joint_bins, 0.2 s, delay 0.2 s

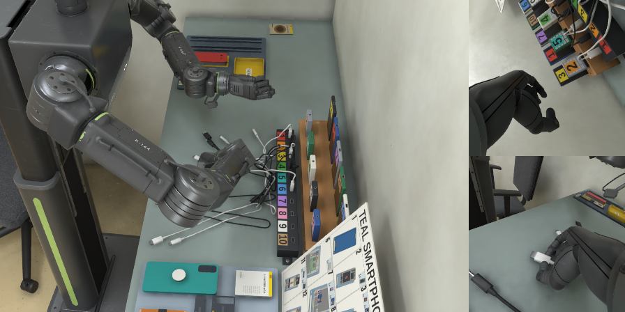R joints 65 23 -109 93 110 -49 -50, 299 8 2, -34 -13 -93, -35 94 -1, 4, tips 15 26 90, 15 49 91, 5 37 55, -8 35 50, -18 34 45. L joints 5 52 -52 128 -58 -61 17, 465 223 164, 79 60 -14, -61 77 -18, 13, tips 14 -22 90, 14 -57 91, 5 -36 62, -8 -34 56, -18 -33 50. Torso joints 791. Base. Camera 492 -991 1109, -7 70 -71, 99 11 0

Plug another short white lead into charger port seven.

139 143 127 149 120 139 150 0 129 129 128 129 126 128 128 128 128 128 128 128 128 128 128 128 128 128 128 128 128 128 40 128 128 128 128 128 128 128 128 128 128 128 128 128 128 128 128 128 128 128
